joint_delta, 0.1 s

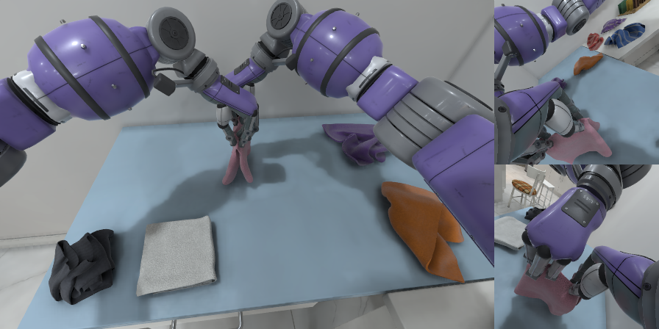R joints 110 17 -62 55 97 -82 -53, 620 -28 977, 0 -1 -100, 5 100 -1, 1, tips 16 37 125, 21 52 126, 5 53 126, -13 47 122. L joints 112 24 -74 80 104 -72 -40, 535 -25 978, 0 0 -100, 6 100 0, 2, tips 15 -35 125, 20 -52 126, 5 -53 126, -12 -48 122. Torso joints 389. Base. Head -6 46. Camera 180 -8 1270, 69 -7 -72, -10 -100 0

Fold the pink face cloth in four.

R501539490566518499529499t504536482i498478490m500490494r500500500 L508503499538493507545498t505466483i500519490m500512494r500501499 T501 B500500500 E500500
